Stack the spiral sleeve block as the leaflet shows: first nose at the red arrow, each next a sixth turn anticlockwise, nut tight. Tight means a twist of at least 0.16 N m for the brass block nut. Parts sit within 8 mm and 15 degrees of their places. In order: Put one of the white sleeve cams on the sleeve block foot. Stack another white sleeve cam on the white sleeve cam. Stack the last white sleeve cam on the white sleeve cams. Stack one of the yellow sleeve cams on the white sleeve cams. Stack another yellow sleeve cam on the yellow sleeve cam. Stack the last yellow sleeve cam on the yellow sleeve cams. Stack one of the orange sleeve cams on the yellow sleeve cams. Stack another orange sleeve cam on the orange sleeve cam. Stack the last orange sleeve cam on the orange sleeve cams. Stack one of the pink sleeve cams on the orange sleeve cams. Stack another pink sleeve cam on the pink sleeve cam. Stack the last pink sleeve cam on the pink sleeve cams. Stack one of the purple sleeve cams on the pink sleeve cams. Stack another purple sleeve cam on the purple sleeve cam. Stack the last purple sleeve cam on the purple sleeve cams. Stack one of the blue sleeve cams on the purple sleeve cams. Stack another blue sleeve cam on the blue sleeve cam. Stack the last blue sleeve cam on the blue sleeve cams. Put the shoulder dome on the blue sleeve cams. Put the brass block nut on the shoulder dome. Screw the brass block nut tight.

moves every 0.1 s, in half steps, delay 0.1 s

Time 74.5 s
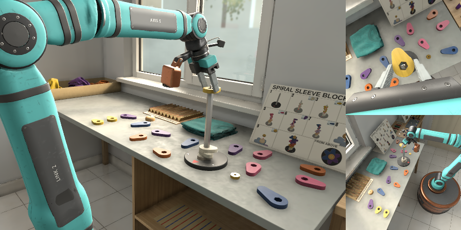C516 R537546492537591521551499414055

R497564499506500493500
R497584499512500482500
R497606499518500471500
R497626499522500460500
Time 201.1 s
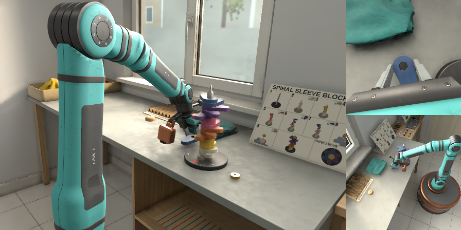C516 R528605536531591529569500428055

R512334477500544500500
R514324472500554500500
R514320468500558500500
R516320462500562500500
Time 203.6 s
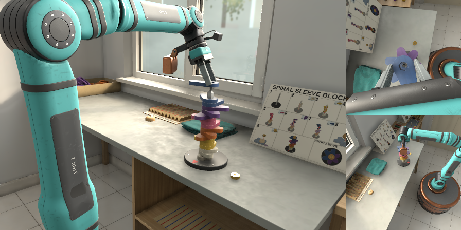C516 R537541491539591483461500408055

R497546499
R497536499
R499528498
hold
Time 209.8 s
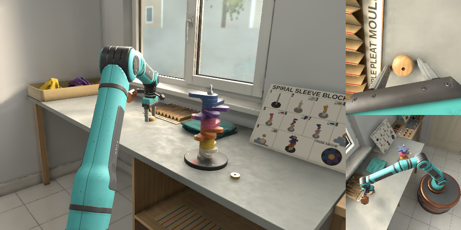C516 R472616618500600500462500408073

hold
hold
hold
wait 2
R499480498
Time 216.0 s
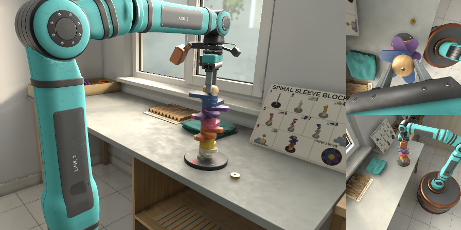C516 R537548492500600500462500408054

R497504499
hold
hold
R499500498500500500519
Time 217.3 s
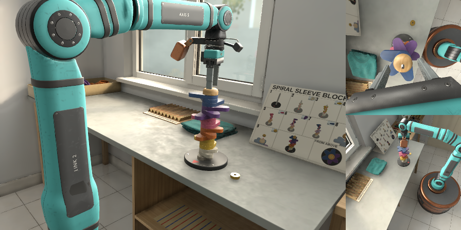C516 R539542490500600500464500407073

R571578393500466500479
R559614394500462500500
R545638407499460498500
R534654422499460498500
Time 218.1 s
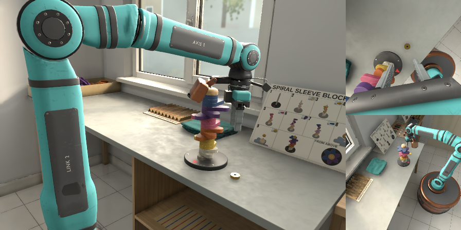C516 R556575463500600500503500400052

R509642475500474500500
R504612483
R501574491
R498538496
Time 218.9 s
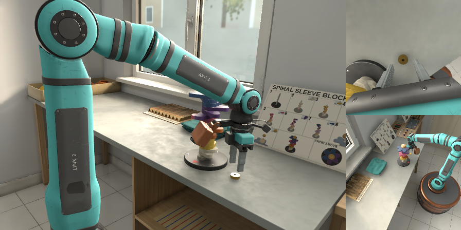C516 R558605458500600500520500402052

hold
hold
R498498501
R496498502
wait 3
R499516498
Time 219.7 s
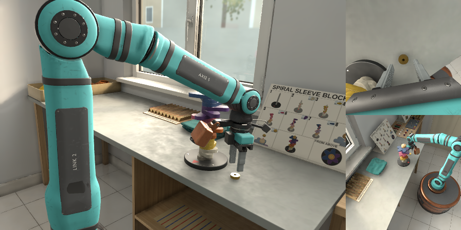C516 R558605459500600500520500402052

R499536498
R499550498
R498552501
R498540501
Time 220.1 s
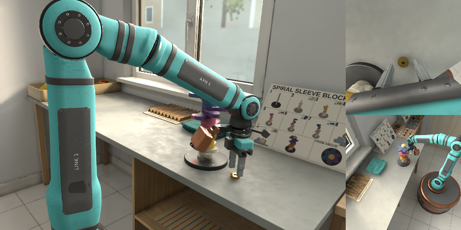C516 R558612458499600500520500402052

R498526501
R497512499
hold
hold
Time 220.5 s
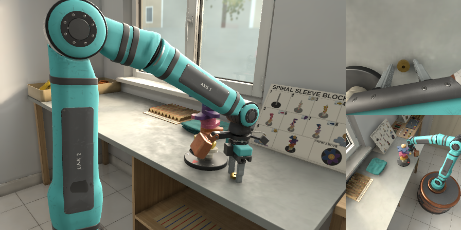C516 R558616459500600500520500402052

R499498498500498500470
hold
hold
R498498501
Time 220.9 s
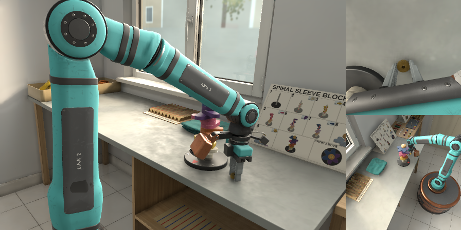C516 R558616458499600500521500402031

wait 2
R497482499
R498462501
R497426503
R494394507500498500500
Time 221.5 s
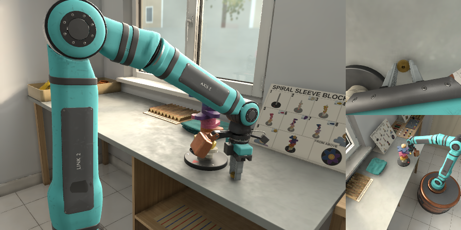C516 R558614459500600500521500402031

R493362514500496500500
R489344520500492500500
R482336529500490500500
R476334536500488500500
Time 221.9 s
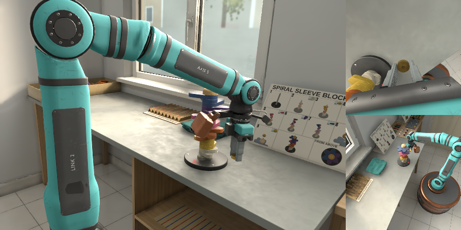C516 R557595460499600500523500403031

R470336541500486500500
R465336546502486499500
R460338550502484499500
R458342555502482499500
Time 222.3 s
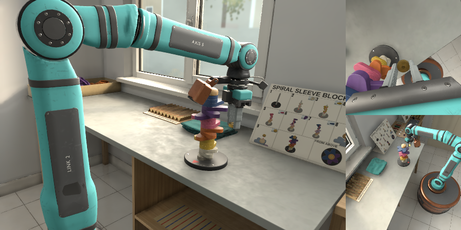C516 R553568467500600500530500405031

R453346564500478500500
R448358572500478500500
R440390587500476500500
R437428597500476500500
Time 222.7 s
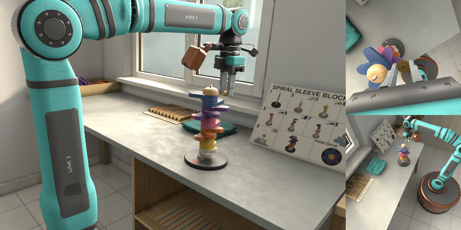C516 R545541478500600500541500409031

R445476585500482500500
R459508561501488502500
R476518534
R489514516503496501500
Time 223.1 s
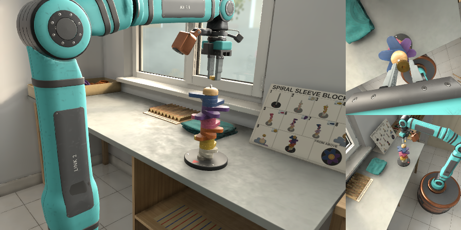C516 R538536490500600499549499413031

hold
hold
R497498499
hold
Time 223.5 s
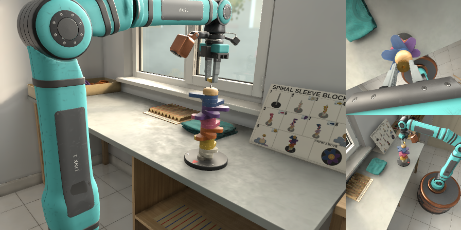C516 R536538492500600500551500414031

R497502499
R498508496
R498514496
R498514496
R499512498
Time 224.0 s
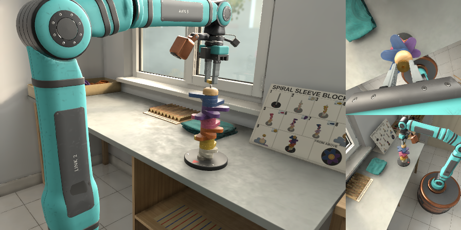C516 R536540492500600500551500414031

R499508498
R497506499
hold
hold
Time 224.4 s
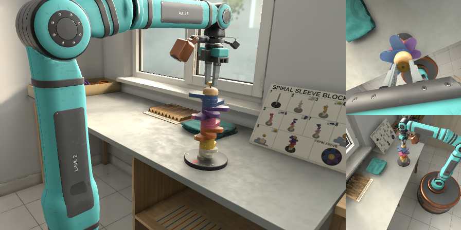C516 R536541492500600500551500414031

R497500499500546500500
R497500499500590500500
R497500499500628500500
R498500501500640500500
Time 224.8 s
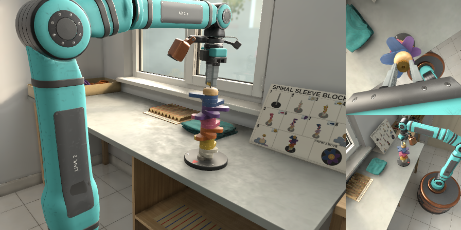C516 R536541492500600500516500401031

R498500501500644500500
R498500501500646500500
R498500501500646500500
R497500499502646499500
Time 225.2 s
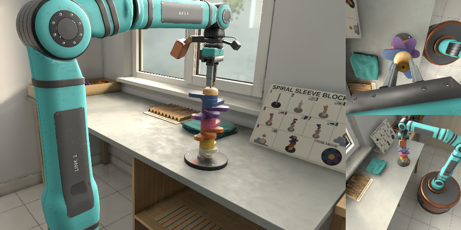C516 R536541492500600499447500415031

R497500499502644499500
R497500499502644499500
R497500499502644499500
R497500499500646500500
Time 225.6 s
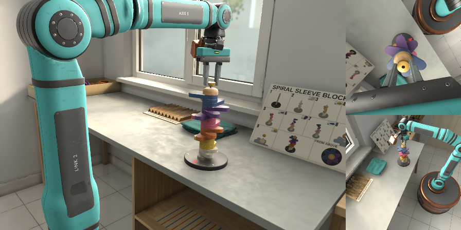C516 R537541492500600500401500490031

R497500499500646500500
R497500499500646500500
R497500499500644500500
R497500499500644500500
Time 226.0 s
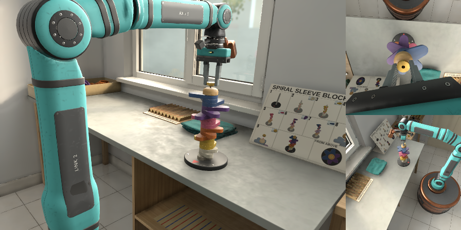C516 R537541492500600500418500558031

R497500499500644500500
R497500499500646500500
R497500499500646500500
R497500499500646500500
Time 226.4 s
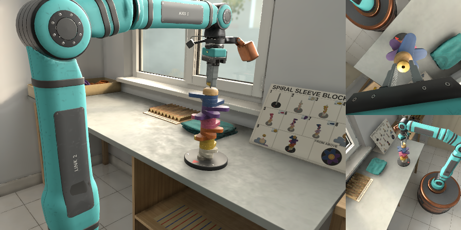C516 R537541492500600500486500599031

R497500499498644501500
R497500499498644501500
R496500500498644501500
R496500500500646500500
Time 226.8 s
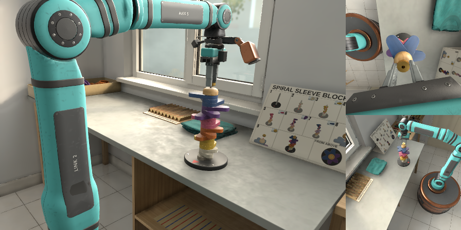C516 R537542492500600500570500572031

R496500500500646500500
R496500500500646500500
R497500499501646502500
R497500499501644502500
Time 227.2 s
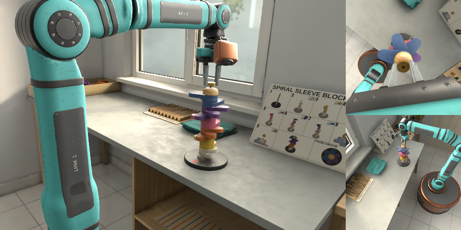C516 R537542492501600500600499508031

R497500497501624502500
R497500497501582502500
hold
hold
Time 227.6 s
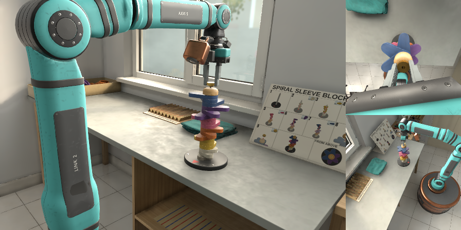C516 R537542492501600500585499448031

hold
hold
R496500500499500503512
hold
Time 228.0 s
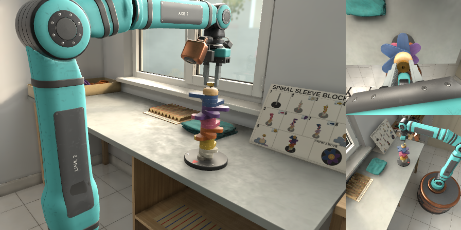C516 R537542492501600500583500445031

hold
R499498498
R499498498500494500500
R499498498502458499500
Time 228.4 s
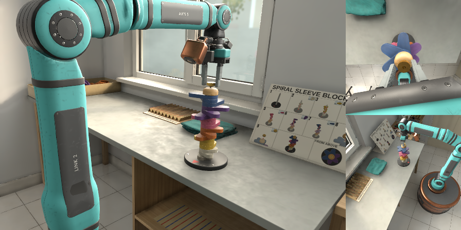C516 R536542492500600500583500445043

R499498498502414499500
R499498498500378500500
R499498498500362500500
R499498498499358498500
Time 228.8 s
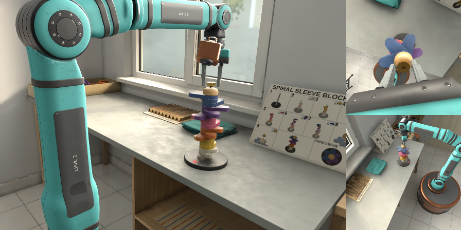C516 R536542492499600500600501498043

R499496498500356500500
R497496499502354499500
R497498499500354500500
R497498499502354499500
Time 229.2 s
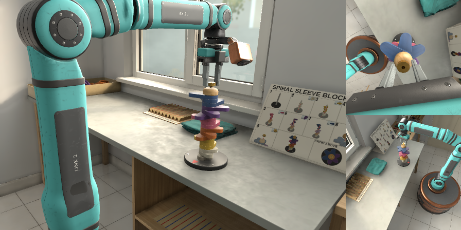C516 R537542492499600500577501563043

R499498498501356497500
R499498498502356499500
R499498498502356499500
R497498499500354500500
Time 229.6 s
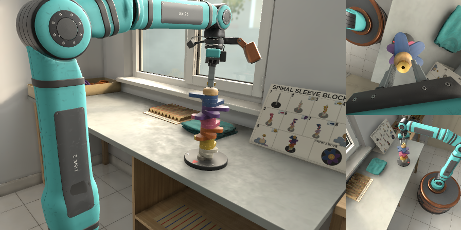C516 R537542492500600500507500600043

R497498499500354500500
R497498499500354500500
R499498498502356499500
R499498498502356499500
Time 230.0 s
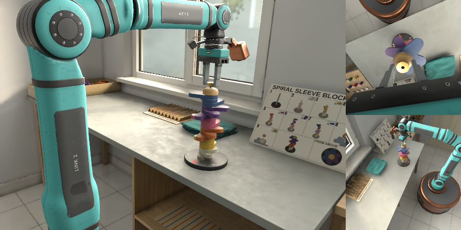C516 R536542492500600499425500566043

R499498498502356499500
R497498499500356500500
R497498499501356502500
R497498499501354502500
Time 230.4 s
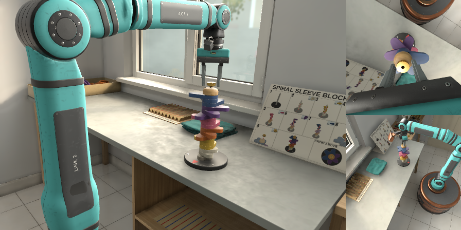C516 R536542492501600500400501501043

R499496498501354502500
R499496498500354500500
R499498498500356500500
R499498498500356500500
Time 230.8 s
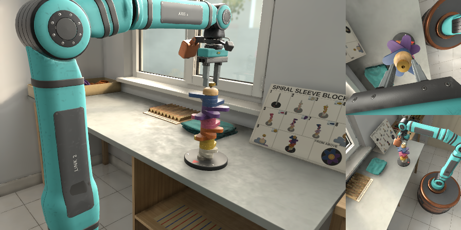C516 R536542492500600500431500428043

R499498498500356500500
R499498498500354500500
R497498499500354500500
R497498499497372499500
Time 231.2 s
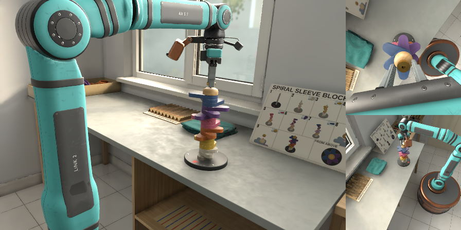C516 R536542492500600501515501401043

R497498499497414499500
R499498498497456499480
hold
hold
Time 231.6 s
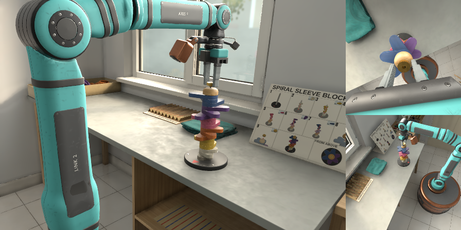C516 R536542492500600500551500414043

hold
hold
hold
hold
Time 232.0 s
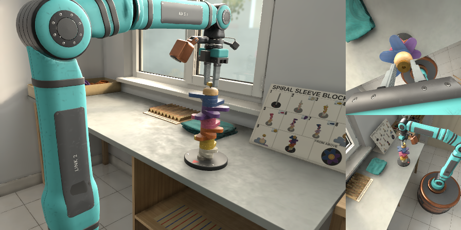C516 R537542492500600499551499414031

hold
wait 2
R497498499502546499500
R496498500502590499500
R496498500502628499500
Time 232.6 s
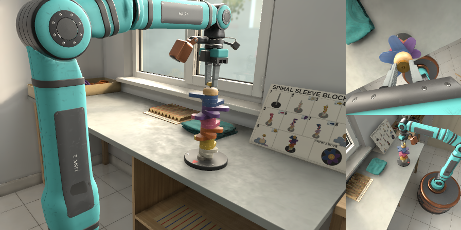C516 R537542492500600499534499406031

R496498500503640501500
R498498501503644501500
R498498501503646501500
R498498501502646499500
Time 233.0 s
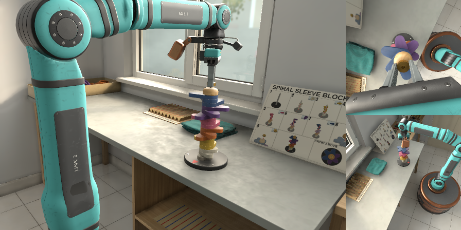C516 R536542492500600499466499406031

R498498501502644499500
R497498499502644499500
R497498499502644499500
R497498499502646499500
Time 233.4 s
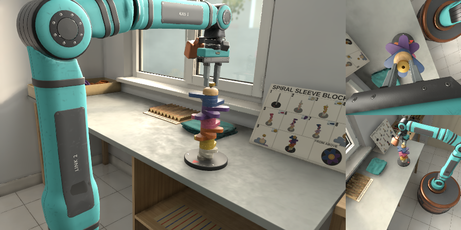C516 R537542492500600500408499460031

R497498499502646499500
R497498499499646498500
R497498499499644498500
R497498499499644498500
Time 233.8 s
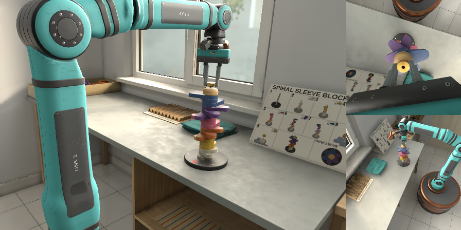C516 R537542492499600500413500549031

R497498499499644498500
R497498499499646498500
R497498499499646498500
R497498499500646500500
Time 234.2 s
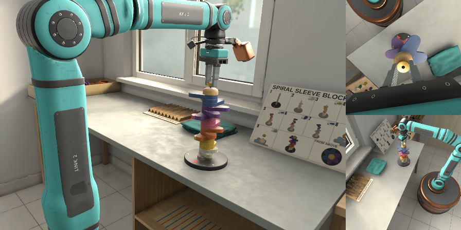C516 R537542492500600500476500597031

R497498499500644500500
R496498500500644500500
R496498500498644501500
R496498500498646501500
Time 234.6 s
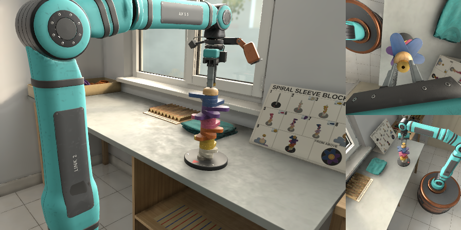C516 R537542492500600500545499589031

R496498500500646500500
R496498500500646500500
R496498500500644500500
R496498500501644502500
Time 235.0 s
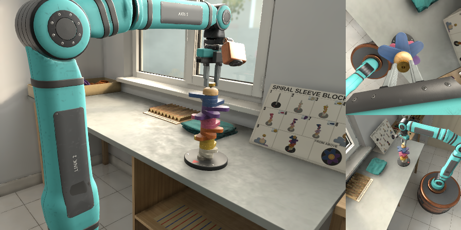C516 R537542492501600500596499528031

R496498500501644502500
R496498500501624502500
R496498500501582502500
hold
